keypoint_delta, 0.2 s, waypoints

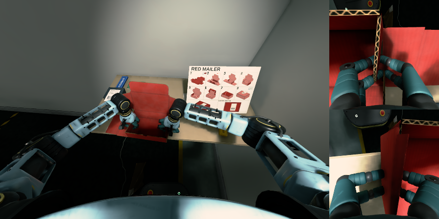R 20 600 314, -19 98 3, -97 -19 14, 9, tips 18 -6 104, 19 19 109, -19 19 109, -19 -6 103. L -204 606 347, 1 100 0, -98 1 17, 0, tips 18 -4 125, 19 -17 125, -19 -7 125, -19 7 125. Base. Head 0 52. Camera 618, 0 79 62, 100 0 0

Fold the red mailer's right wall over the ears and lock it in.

R492504503511500496527506494t500502500i500484485m500484485r500507499 L501512500498499499499500499t500489493i500504500m500504499r500495499
